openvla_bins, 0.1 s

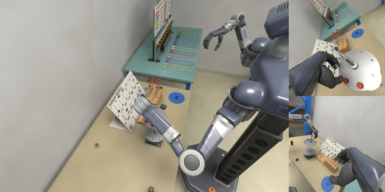R 456 -328 1041, -20 89 40, -97 -14 -18, 50, tips 15 14 124, 21 80 125, 4 79 126, -12 80 122, -28 82 109. L 15 105 926, 3 69 73, -4 73 -69, 28, tips 15 -25 124, 24 -68 126, 6 -68 126, -10 -41 59, -22 -40 54. Base. Camera 1753, -4 -71 -71

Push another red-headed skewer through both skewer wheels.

128 128 128 128 128 128 132 128 128 128 128 128 128 128 128 128 128 128 128 128 128 128 133 113 143 127 123 124 86 128 128 128 128 128 128 128 128 128 128 128 130 129 129 130 128 128 128
